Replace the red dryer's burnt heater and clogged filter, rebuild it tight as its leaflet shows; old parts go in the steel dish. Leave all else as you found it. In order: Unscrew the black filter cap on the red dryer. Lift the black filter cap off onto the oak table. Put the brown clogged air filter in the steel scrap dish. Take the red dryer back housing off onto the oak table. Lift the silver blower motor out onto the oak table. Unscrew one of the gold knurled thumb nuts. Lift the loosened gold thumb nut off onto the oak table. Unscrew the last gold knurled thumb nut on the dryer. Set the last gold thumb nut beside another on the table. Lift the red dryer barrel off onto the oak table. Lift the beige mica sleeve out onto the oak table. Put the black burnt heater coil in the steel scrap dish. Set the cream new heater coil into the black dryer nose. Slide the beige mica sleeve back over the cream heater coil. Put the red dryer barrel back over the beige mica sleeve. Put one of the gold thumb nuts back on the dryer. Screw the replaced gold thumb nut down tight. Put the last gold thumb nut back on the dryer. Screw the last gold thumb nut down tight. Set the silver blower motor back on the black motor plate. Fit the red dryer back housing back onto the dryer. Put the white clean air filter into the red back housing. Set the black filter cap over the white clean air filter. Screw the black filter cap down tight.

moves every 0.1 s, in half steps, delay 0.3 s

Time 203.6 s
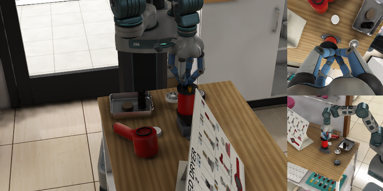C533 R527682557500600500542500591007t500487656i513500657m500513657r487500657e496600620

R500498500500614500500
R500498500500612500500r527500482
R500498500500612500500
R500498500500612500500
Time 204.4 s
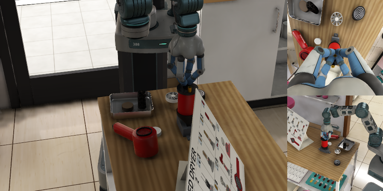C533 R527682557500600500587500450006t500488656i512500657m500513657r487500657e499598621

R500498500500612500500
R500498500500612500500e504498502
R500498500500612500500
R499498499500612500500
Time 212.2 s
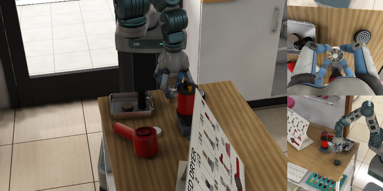C533 R519706583500600500586500448047t500468657i533500657m500534657r467500657e495593629

R510396469501502501500
R515402454
R518412440500502500500
R521430423500504500500
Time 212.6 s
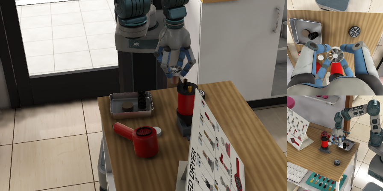C533 R520684580500600500585500447047t500468657i533500657m500534657r467500657e491589639

R525448412
R526474408
R525498415
R516516441
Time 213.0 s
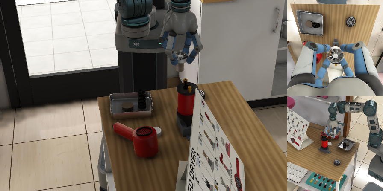C533 R524666567500600500584500445047t500468657i533500657m500534657r467500657e494590634

R508524471
R502516490
hold
hold
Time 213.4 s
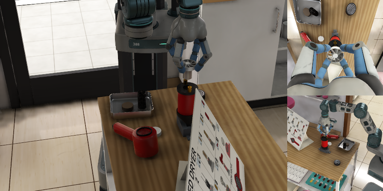C533 R528667552500600501584500445047t500468657i533500657m500534657r467500657e502598619

hold
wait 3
R500510500
R499522499
R499528499
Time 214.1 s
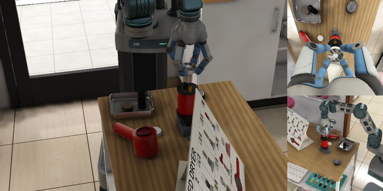C533 R528668551500600500584500445047t500468657i533500657m500534657r467500657e502599618

R499526499
R500522500
R500516500
R500508500
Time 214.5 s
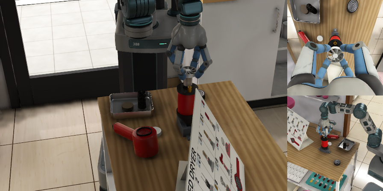C533 R528672551500600500584500445047t500468657i533500657m500534657r467500657e502599618

hold
hold
hold
Rt500510497i485500494m500484494r516500494
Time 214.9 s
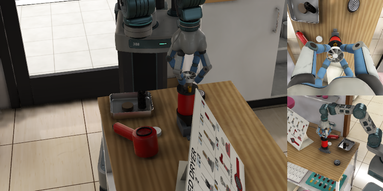C533 R528675551500600500584500445047t500467657i533500657m500534657r467500657e502599617

Rt500503499i495500498m500494498r505500498
Rt500499500i501500500m500501500r499500500
Rt500497500i503500500m500503500r497500500
Rt500495500i505500500m500505500r495500500
Rt500490500i509500500m500509500r491500500
Rt500492500i507500500m500506500r493500500
Rt500496500
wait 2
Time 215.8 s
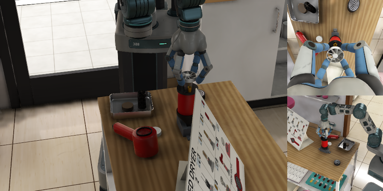C533 R528675551500600500584500445060t500461657i539500657m500540657r461500657e502599617

R500496500
R500484500
R499468499t500493500i507500500m500507500r493500500
R490452495500496500500t500488500i512500500m500513500r488500500
R479446486500490500500m500511500
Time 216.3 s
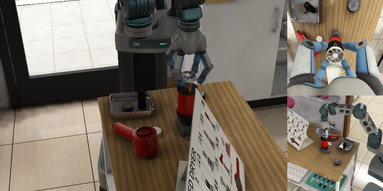C533 R528675551500600500584500445067t500457657i543500657m500543657r457500657e502599617

R454464471500488500500
R432494456500486500500
R419524447500482500500
R419544444500476500500
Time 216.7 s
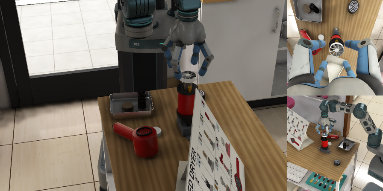C533 R526666549500600499586500448087t500447657i553500657m500553657r447500657e501599618

R421558447500470500500
R426566449497466500500
R431574452494466497500
R439580455492466494500
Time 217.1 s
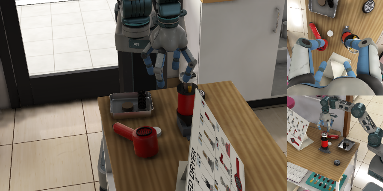C533 R511669539500600500592500460091t500445657i555500657m500555657r445500657e495605610

R455586463488466492500
R469584472483470491500
R485566484486480491500
R496544493490490493500
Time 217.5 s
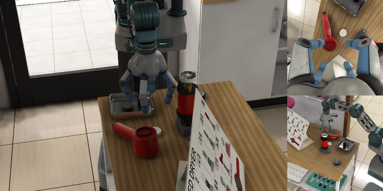C533 R495687528503600497599496488091t500445657i555500657m500555657r445500657e484615601

R504522496
R503506500
hold
hold
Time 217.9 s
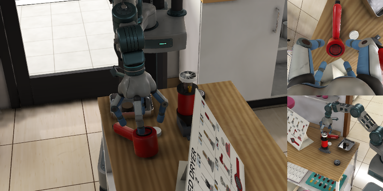C533 R492699524509599491600491501091t500445657i555500657m500555657r445500657e480616600

hold
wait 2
R503508500
R504518499500502500500
R507534496
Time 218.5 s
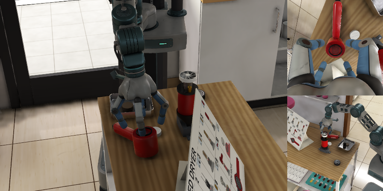C533 R492700524510599490600490502091t500445657i555500657m500555657r445500657e480616600

R506544495
R504546496
R503542494t500505500i495500500m500495500r505500500
R503532497
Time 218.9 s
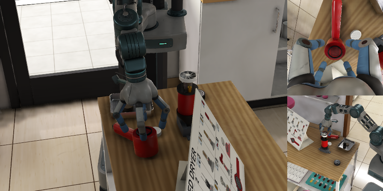C533 R493705524510599490600490501091t500445657i555500657m500555657r445500657e481618599

R501522499t500505500m500495500r505500500
Rt500505500i495500500m500495500r505500500
Rt500505500m500495500r505500500
R500500500t500504500i496500500m500495500r505500500
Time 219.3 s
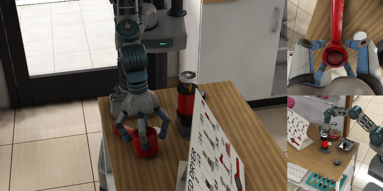C533 R494713523510599490600490501082t500450657i551500657m500551657r449500657e482622596

Rt500505500i496500500m500495500r505500500
Rt500499500i496500500m500500501r505500500
Rt500500501i500500501m500499500r501500500
R500498500t500511497i484500496m500482495r517500495
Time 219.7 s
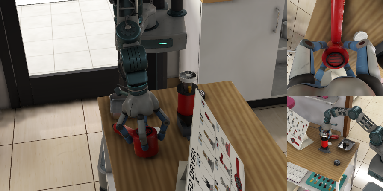C533 R494714523510599489600490501073t500454657i546500657m500547658r454500658e482622596

R499490501t500523493i467500489m500466488r533500488
R497476503500502500500t500530488i456500480m500456480r544500480e493492507
R497450506504510502500
R498426510507518505500
R505408514508524506500m500457480
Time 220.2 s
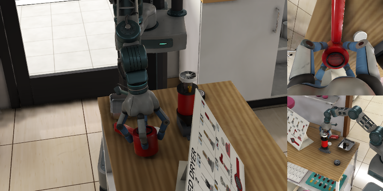C533 R494713523510599490600490501069t500456657i545500657m500544657r456500657e482622596

R512400519511526506500
R518398522511528506500
R526402525511528506500
R534406531508528506500
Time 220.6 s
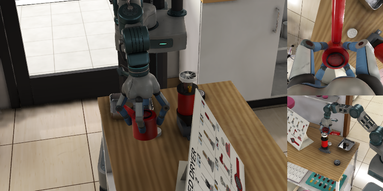C533 R494694526505600494598494484068t500457657i544500657m500544657r457500657e484615601

R541408536507528505500
R549414539506524503500
R555420539503520503500
R563426542501514501500
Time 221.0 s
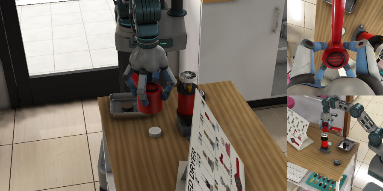C533 R500676531501600498594498466068t500457657i544500657m500544657r457500657e488611603

R569434548500510500500
R574450551501508499500
R576468550503506500500e545476537
R566496539501506501500e547480533
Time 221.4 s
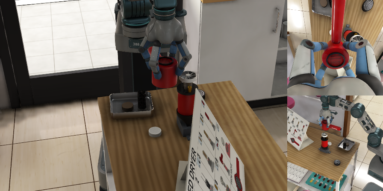C533 R514658541500600499588499453068t500457657i544500657m500544657r457500657e498603612

R550522530501504501500e533484527
R525534518e514490515
R507530507503502500500e504496504
R501516501
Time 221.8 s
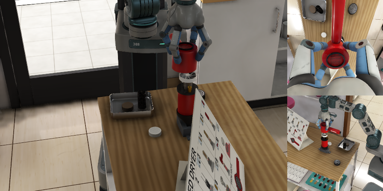C533 R527655549500600499586500449068t500457657i544500657m500544657r457500657e505599618

hold
hold
hold
R499500499
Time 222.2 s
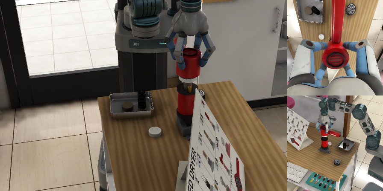C533 R529661551500600500585500448068t500457657i544500657m500544657r457500657e507598619

hold
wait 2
R500510500
R500524500499498499500
R500542500500498497500
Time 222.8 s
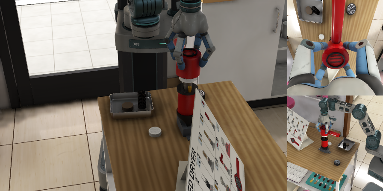C533 R528661551500600500585500448068t500457657i544500657m500544657r457500657e506598619

R497550500500498494500
R497548500
R496538501500500497500
R499526501
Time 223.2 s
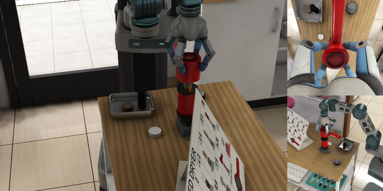C533 R529666551501600500586499449068t500457657i544500657m500544657r457500657e506598619

R500516500
R500508500
Rt500527490i458501480r543501480
hold
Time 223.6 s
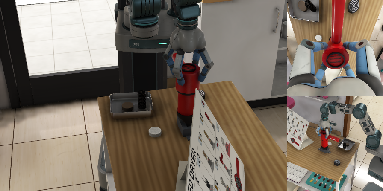C533 R528675551503600500586497449068t500457656i544500657m500544657r457500657e504598618

hold
R501504501
hold
R500502500
R500502497
hold
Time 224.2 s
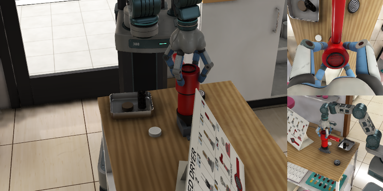C533 R528675551503600500586497449068t500457656i544500657m500544657r457500657e504598618

R503502500
R504502502
R503502503
hold
R501502504
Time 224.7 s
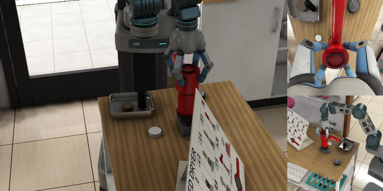C533 R528675550503600500586498449068t500457656i544500657m500544657r457500657e504598618

R498502504
R496500501
R496498498i458501480m499457480r543501480
R497498497i458501480m499457480r543501480
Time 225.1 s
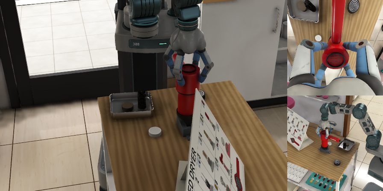C533 R528675551503600500586498449068t500457656i544500657m500544657r457500657e504598619

R499498496i458501480m499457480r543501480
R502500496i458501480m499457480r543501480
R501500499i458501480m499457480r543501480
Ri458501480m499457480r543501480
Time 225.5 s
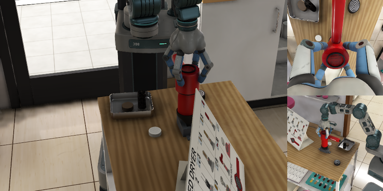C533 R528675551503600500586497449068t500457656i544500657m500544657r457500657e504598619

R500500500i458501480m499457480r543501480
R500502500i458501480m499457480r543501480
R500502500i458501480m499457480r543501480
Ri458501480m499457480r543501480
Ri458501480m499457480r543501480
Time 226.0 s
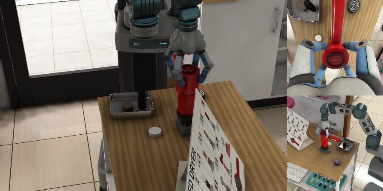C533 R528675551503600500586498449068t500457656i544500657m500544657r457500657e504598618

Ri458501480m499457480r543501480
R500502500i458502480m499457480r543502480
R500504500i458502480m499457480r543502480
R500508500i458502480m499457480r543502480
R500514500i458502480m499457480r543502480
R500520500i458502480m499457480r543502480
R500524500i458502480m499457480r543502480
R500526500
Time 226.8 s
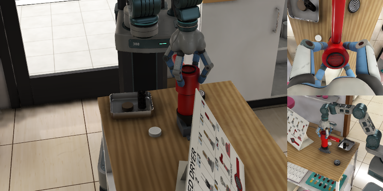C533 R528675551503600500586497449068t500457656i544500657m500544657r457500657e504598618

hold
hold
R500516500
R500508500
R500500500
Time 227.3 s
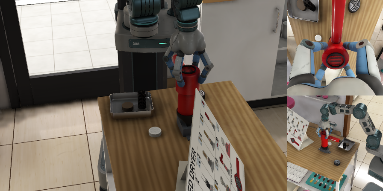C533 R528676551503600499586497449068t500457656i544500657m500544657r457500657e505598618

R500494500
R500492500
hold
hold
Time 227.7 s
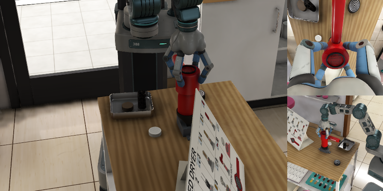C533 R528676551503600500586498449068t500457656i544500657m500544657r457500657e505598618

R500494500t500515496i477500493m500477493r523500493
Rt500501500i499500500m500501500r499500500
Rt500498500i502500500m500502500r498500500
Rt500496500i504500500m500504500r496500500
Rt500491500i509500500m500509500r490500500
Rt500489500i510500500m500509500
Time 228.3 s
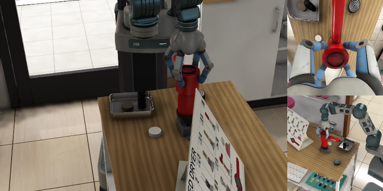C533 R528675551503600500586498449073t500455657i546500657m500546657r454500657e504598619

Rt500493500i506500500m500506500
hold
Rt500500501
hold
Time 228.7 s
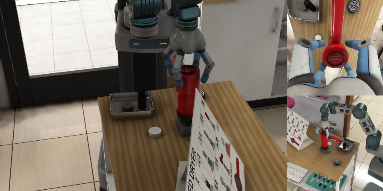C533 R528675551503600500586497449090t500445657i555500657m500554657r446500657e504598619

R500492500
R499478501
R497456500t500512500i488500500m500488500r512500500
R497434500
R486430497500498500500t500512500i488500500m500488500r512500500
R463444493501494501500t500501500i497500500m500497500r503500500
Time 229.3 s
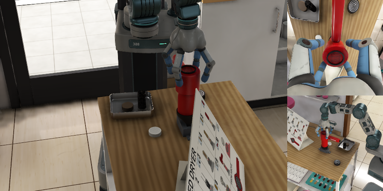C533 R528672551503600500586498449091t500445658i555500657m500555657r445500657e504597619

R434472485501492501500t500509497i488500497m500488497r512500497
R410504480501492501500t500506500i496500500m500495500r504500500
R406534481500488503500t500504500i496500500r504500500
R414554484500484503500t500505499i491500498m500491498r509500498
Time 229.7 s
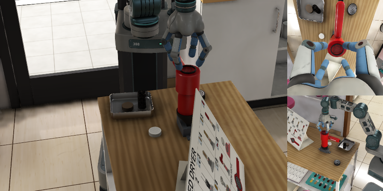C533 R525659550502600500587498451067t500457658i543500657m500543657r457500657e502597619

R440570488500484503500t500516494i475500491m500475491r525500491
R468584492499486501500t500504499i496500499m500495499r504500499
R489596497499490501500t500494502i509500503m500509503r491500503
R499604501t500490504
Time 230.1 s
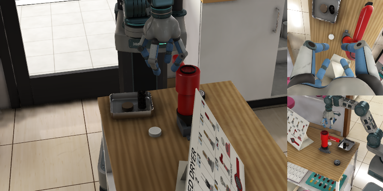C533 R505666546501600501592499460049t500465656i533500656m500533656r467500656e492599616

R501608499499500501500
R503608500m500504501
R501606501
R500602500
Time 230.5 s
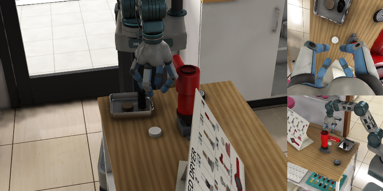C533 R502685545501600501594500466050t500464657i534500656m500533656r466500656e491601613

R500584500
R500558500
R499532501
R499512501
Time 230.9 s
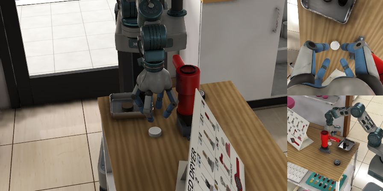C533 R502707545500600501594500466055t500463658i537500657m500537657r463500657e493607607

R500502500
hold
hold
hold
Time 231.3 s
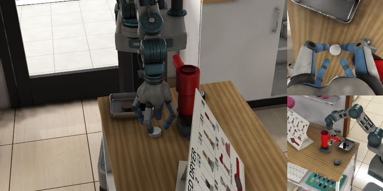C533 R502716545500600500594500465055t500463658i537500657m500537657r463500657e493610604

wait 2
R500508500
R501516501
R501526501
R500530500t500505500i496500500m500495500r504500500
R500526500
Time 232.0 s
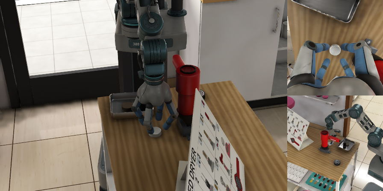C533 R502717545500600500594500465055t500463658i537500657m500537657r463500657e493610604

R499518501t500505500m500495500r504500500
R500508500t500505500i496500500m500495500r504500500
Rt500505500m500495500r504500500
Rt500505500i496500500m500495500r504500500
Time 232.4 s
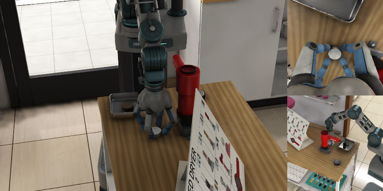C533 R502722545500600500594500465047t500467658i534500657m500533657r466500657e493613602

Rt500505500i496500500m500495500r504500500
Rt500501500m500500499r504500501
Rt500500499i496500500m500500499r504500500
R500498500i496500500r499500500
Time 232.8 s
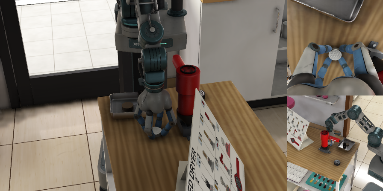C533 R502723545500600500594500465038t500472658i530500657m500529658r470500657e493613601

R500488500t500504498i498500499m500495498r504500498
R500472500t500508498i493500497m500490497r509500496
R500440500t500508498i492500497m500489497r512500496
R499414501i492500497
R499396501t500507497i491500496m500489496
